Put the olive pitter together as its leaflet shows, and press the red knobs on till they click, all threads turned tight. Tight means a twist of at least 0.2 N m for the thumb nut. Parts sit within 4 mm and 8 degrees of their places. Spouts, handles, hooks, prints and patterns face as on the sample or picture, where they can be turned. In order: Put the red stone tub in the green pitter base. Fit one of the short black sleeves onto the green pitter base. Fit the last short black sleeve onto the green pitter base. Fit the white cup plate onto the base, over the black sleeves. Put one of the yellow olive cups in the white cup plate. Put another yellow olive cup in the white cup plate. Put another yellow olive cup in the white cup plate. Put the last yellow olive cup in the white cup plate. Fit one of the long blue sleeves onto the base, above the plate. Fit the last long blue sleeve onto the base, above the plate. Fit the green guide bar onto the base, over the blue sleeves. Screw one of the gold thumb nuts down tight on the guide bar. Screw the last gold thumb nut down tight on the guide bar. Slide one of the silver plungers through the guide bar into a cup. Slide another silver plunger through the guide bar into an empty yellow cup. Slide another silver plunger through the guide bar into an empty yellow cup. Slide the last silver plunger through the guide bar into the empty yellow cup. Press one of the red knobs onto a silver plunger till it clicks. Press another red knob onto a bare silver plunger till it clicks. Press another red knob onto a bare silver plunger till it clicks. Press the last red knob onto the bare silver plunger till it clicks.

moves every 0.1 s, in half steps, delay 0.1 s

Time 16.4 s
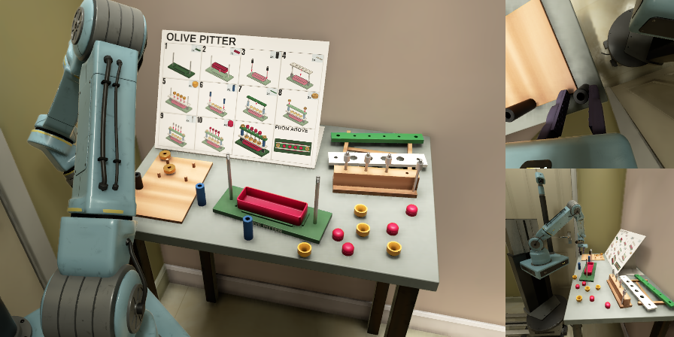C538 R414681443545587479457500410030e439574430

hold
hold
hold
hold
R500484500
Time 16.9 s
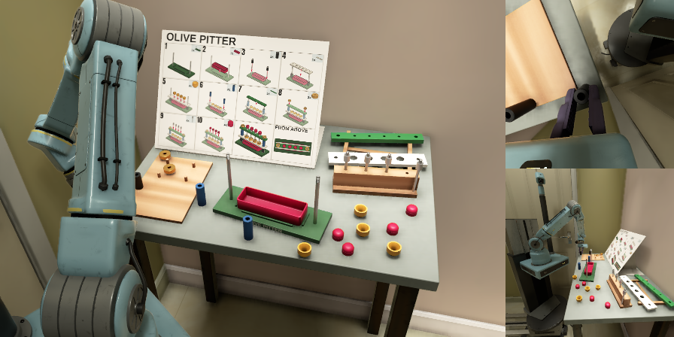C538 R414681443545587479457500410018e439574430

R503464500
R515448502
R534438504
R559434508
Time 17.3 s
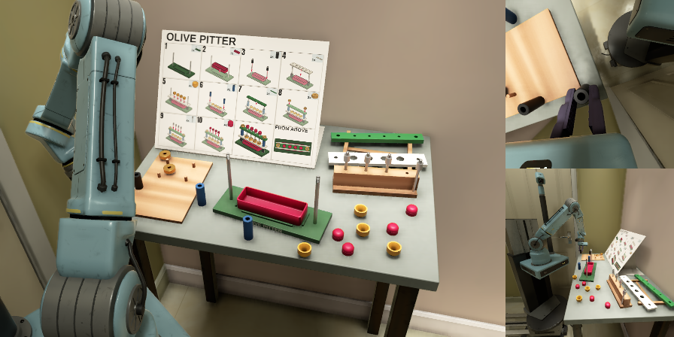C538 R416674443545587479457500410018e440569426

R576436511
R584440512
R584444512
R587446512
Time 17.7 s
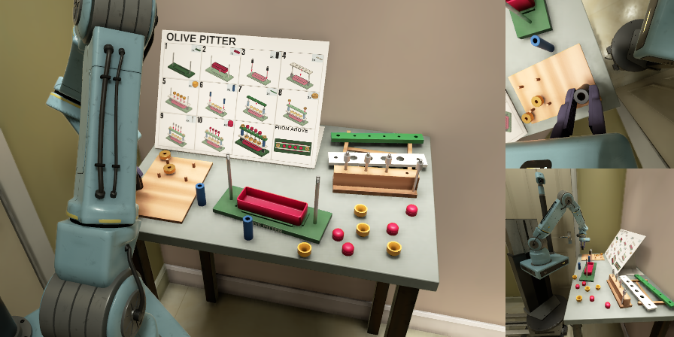C538 R431660446545587479457500410018e448558413

R590450512
R592456513
R593460515e531486463
R594464513
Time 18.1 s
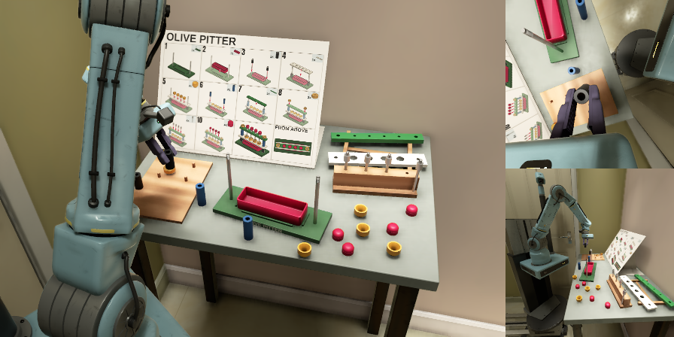C538 R454648449545587479457500410018e456551400

R597470513
R586480513
R575488513
R551498507
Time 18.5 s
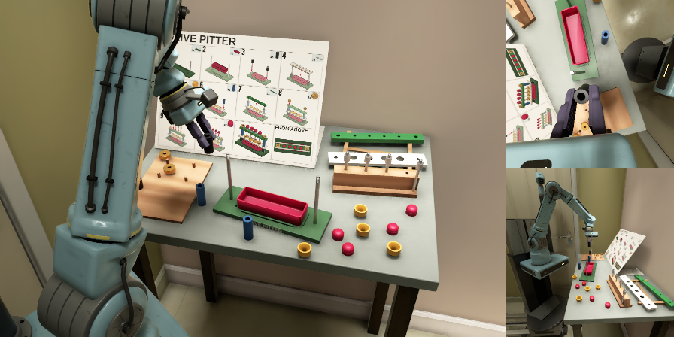C538 R472642451545587479457500410018e461550396

R527506502
R510506502
hold
hold
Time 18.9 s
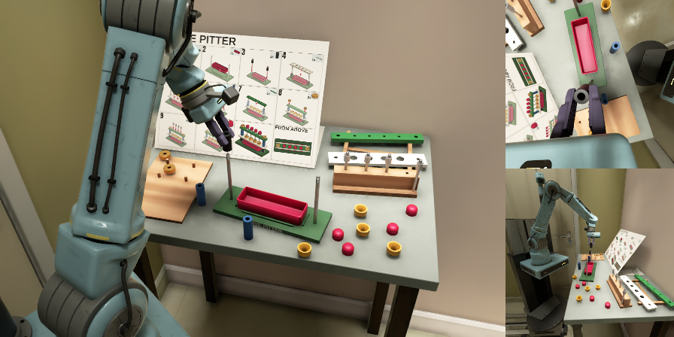C538 R479643452545587479457500410018e463551396

hold
R500504500
R500508500
R499510499
